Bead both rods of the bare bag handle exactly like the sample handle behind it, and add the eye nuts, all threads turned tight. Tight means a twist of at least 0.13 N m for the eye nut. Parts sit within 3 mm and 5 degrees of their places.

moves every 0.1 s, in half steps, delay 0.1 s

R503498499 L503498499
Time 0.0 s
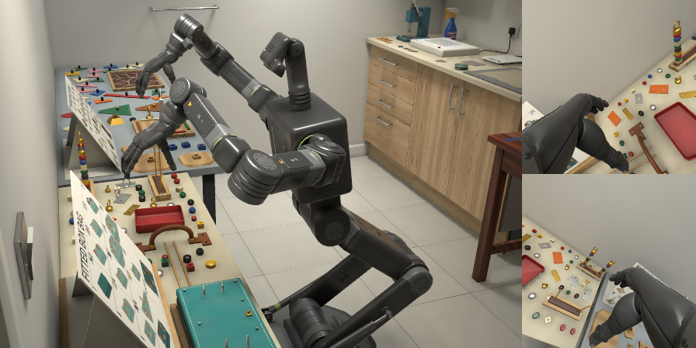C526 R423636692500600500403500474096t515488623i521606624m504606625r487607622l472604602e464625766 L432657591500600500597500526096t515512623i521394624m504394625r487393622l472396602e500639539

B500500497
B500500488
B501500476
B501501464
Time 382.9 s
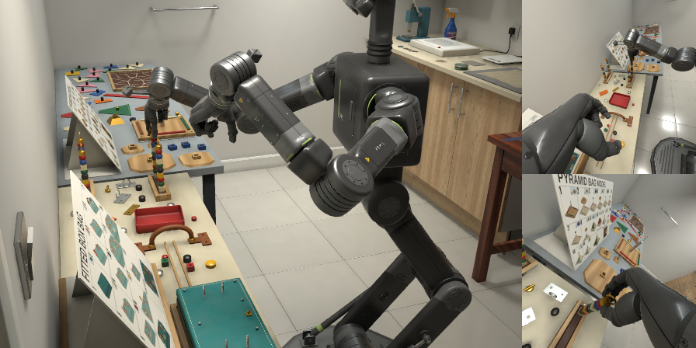C526 R415670695500600500472500596013t514533625i524561625m506560626r490542557l478541551e496652690 L480622560523592532584498446029t515484624i515422625m506456574r490459566l478461559e542625501

R503498502500562500500
R503498502500560500500t502509497r500501500
R502498501500540500500t502508498i499496499m500495498
R502498501500518500500l500500501
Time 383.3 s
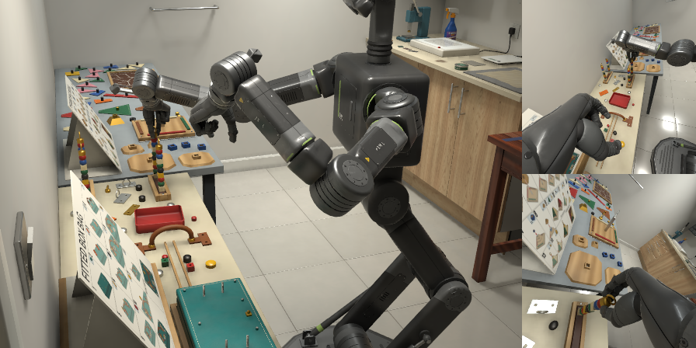C526 R416670694500600500515500599013t515533624i524561625m506560626r490543556l478542550e490639680 L480622560523592532584498446029t515484624i515422625m506456574r490459566l478461559e542625501

hold
hold
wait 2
R503498502
hold
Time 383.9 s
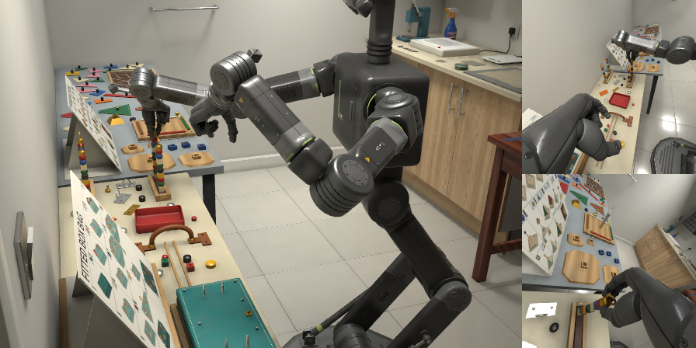C526 R415670694500600500518500598013t515532624i524561625m506560626r490543556l478542551e489636679 L480622560523592532584498446029t515484624i515422625m506456574r490459566l478461559e542625501

hold
hold
R503498502500498500500t501504499i499498499m500498499
Rt500501500i500500501m500499500
R503498502500498500500t500499500i500501500m500501500
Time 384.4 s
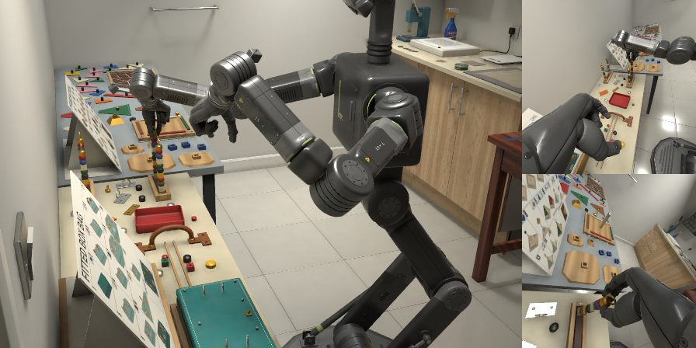C526 R416670694500600500517500599014t515532624i524562625m506561626r490543556l478542551e489636679 L480622560523592532584498446029t515484624i515422625m506456574r490459566l478461559e542625501

R502498504500496500500t500498500i500502500m500502500
R502498504500478500500t500498500m500503500
R503496502500456500500t500497500i500503500m500503500
R503498502500426500500t500495500i500504500m500506500r500499502l501498502
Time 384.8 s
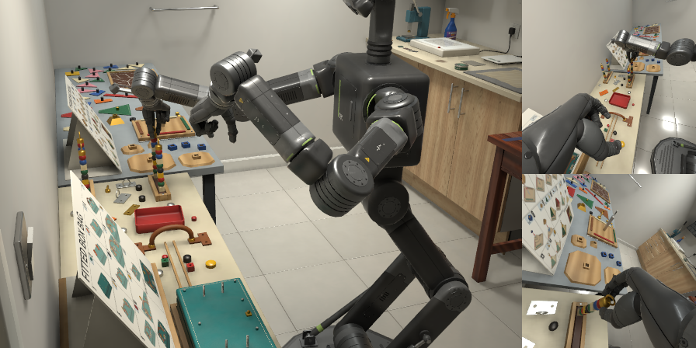C526 R416670695500600500503500600020t515529625i524564626m506564626r490543556l478542551e491642682 L480622560523592532584498446029t515484624i515422625m506456574r490459566l478461559e542625501

R503498502497404501500t500496500r500498506l500499503
R502500504498392499500t500498500r500499505l501498505e546574580
R503498502500390500500i500501500r500499502l500499503
R503498502500390500500m500500499r500500502l500500502
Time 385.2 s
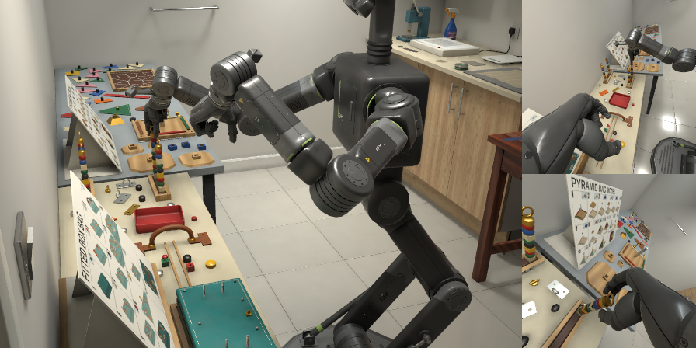C526 R416670695500600500446500584027t515525625i524567626m506568626r490541561l478540555e497654691 L480622560523592532584498446029t515484624i515422625m506456574r490459566l478461559e542625501

R502496501499390502500r500500502l500500502
R501496503499390502500r500500503
R502496501497390501500
R501496503498390499500r500500502l501500501
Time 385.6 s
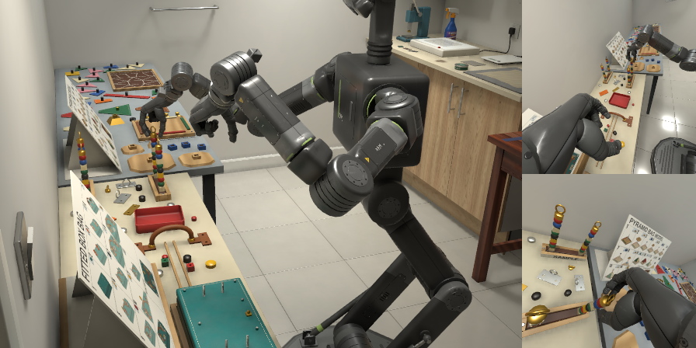C526 R416670695500600501403500525028t515525625i524568626m506568625r490541564l478540558e505660706 L480622560523592532584498446029t515484624i515422625m506456574r490459566l478461559e541625501

R501498503498388499500l501500501
R501498503497390501500r500499501
R501496503497392501500r500499501l500499501
R501494503497412501500
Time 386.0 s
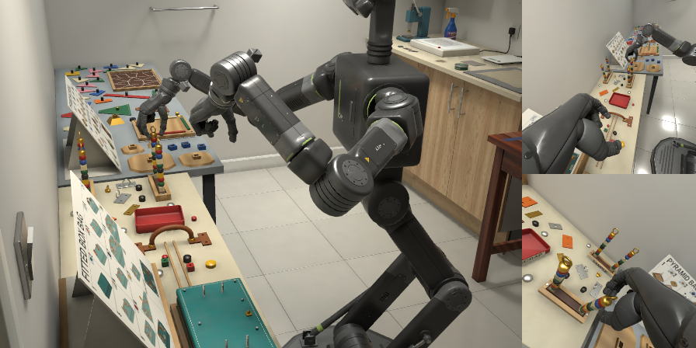C526 R416670695500600501413501451028t515525625i524568626m506568625r490541565l479540559e505656714 L480622560523592532584498446029t515484624i515422625m506456574r490459566l478461559e541626501

R500496500497430501500
R501498498499436502500
R503496499500440500500
R503496499500460500500
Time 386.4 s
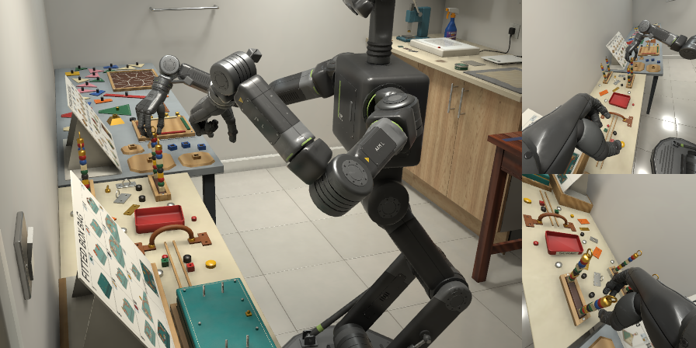C526 R416670695500600500447500415028t515525625i524568626m506568625r490540566l479539559e500646713 L480622560523592532584498446029t515484624i515422625m506456574r490459566l478461559e541626501

R502496501500484500500
hold
hold
R503498499500500500500
Rt500506500i500494500m500496500
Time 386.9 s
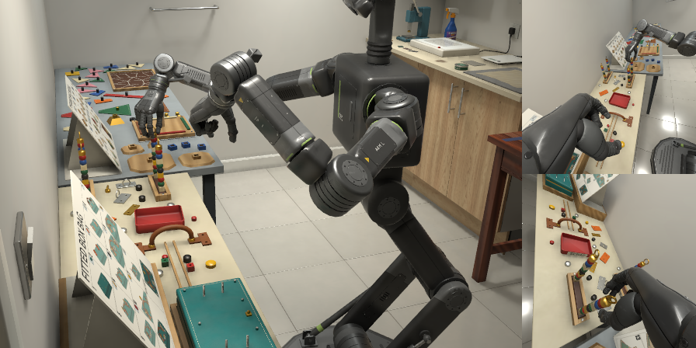C526 R416670695500600500458500409028t515525625i524568626m506568625r490540566l479539559e496641711 L480622560523592532584498446029t515484624i515422625m506456574r490459566l478461559e541625501

R502498501
R502498501500502500500t500506500i500494500m500496500
Rt500505500i500499500m500495500
R502498501500504500500t500505499
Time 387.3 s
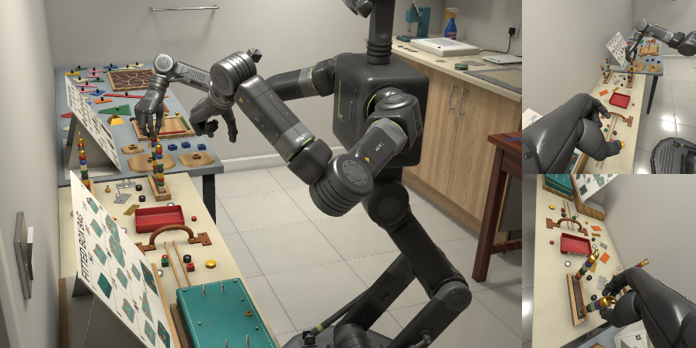C526 R416670695500600500457500410017t515531625i524563626m506564625r490540566l479539559e496640711 L480622560523592532584498446029t515484624i515422625m506456574r490459566l478461559e541625501

Rt500501499i500498499m501500500
Rt501505499i499495499m500499499
R503498502500502500500t501509497i499493498m500497498r500500497l501501498
R504498500500514500500t501509498
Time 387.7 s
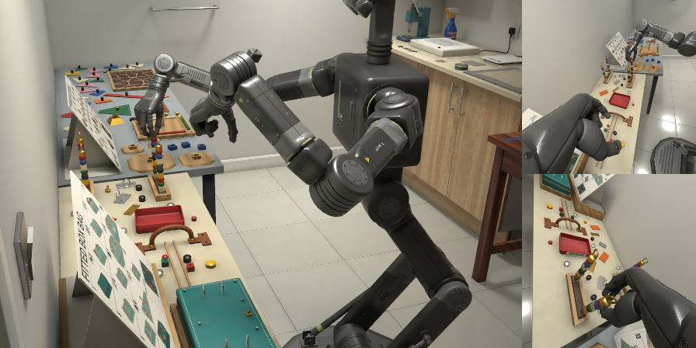C526 R416670695500600500456500410016t515532625i524563626m506563625r490540566l479539559e497641711 L480622560523592532584498446029t515484624i515422625m506456574r490459566l478461559e541625501

R503498499500534500500m500496499r500500497l501501497
R502498501502562501500r500500497
R502498501502590501500i499495499r500500497l500500498
R504500500500610500500r500500497l500500498
